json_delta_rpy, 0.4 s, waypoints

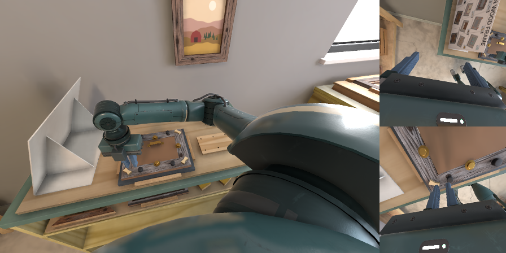R 433 -117 94, 0 0 -100, -65 -76 0, 16. L 596 253 414, 29 -19 -94, -56 -83 -1, 110. Base. Head -45 42. Camera 88 -59 522, 52 -53 -67, -71 -71 0

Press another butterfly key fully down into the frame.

{"right": {"position": {"x": -13.0, "y": -16.2, "z": 8.0}, "rotation": {"roll": -0.1, "pitch": 0.3, "yaw": 28.7}}, "left": {"position": {"x": 0.0, "y": 0.0, "z": -0.4}}, "base": {"forward": 0.0, "left": -0.1, "turn_left": 0.0}, "head": {"pan": 0.1, "tilt": 0.0}}
